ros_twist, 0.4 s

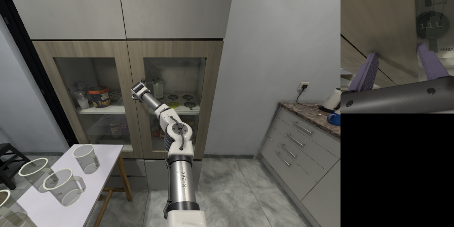R 1002 412 1152, 77 34 -54, 40 -92 0, 62. Base. Head 14 29. Camera 257 22 1473, 85 22 -48, 25 -97 0

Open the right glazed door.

twist: {linear: {x: -0.106, y: -0.033, z: 0.001}, angular: {x: 0.01, y: -0.01, z: 0.23}}
gripper: {position: 0.054}
cmd_vel: {linear: {x: 0.001, y: 0.000}, angular: {z: 0.001}}
head: {pan: 0.00, tilt: 0.00}
